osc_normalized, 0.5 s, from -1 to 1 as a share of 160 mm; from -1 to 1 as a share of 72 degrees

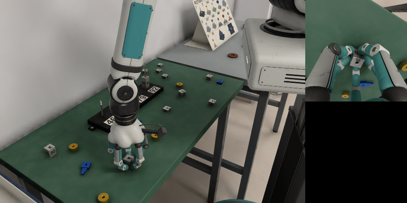R 451 197 22, 0 0 -100, 78 63 0, 26, tips 0 -21 147, 19 -6 147, 13 17 147, -12 16 147, -20 -7 147. Base. Camera 240 763 599, 20 -83 -53, -97 -22 -2

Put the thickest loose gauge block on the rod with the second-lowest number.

[0.000, 0.000, 0.000, 0.000, 0.000, 0.000, 0.91, 0.000, 0.078, -0.047, -0.116, 0.037, -0.076, -0.071, -0.096, -0.069, 0.070, -0.092, -0.072, 0.114, 0.039, -0.070, 0.000, 0.000, 0.000]
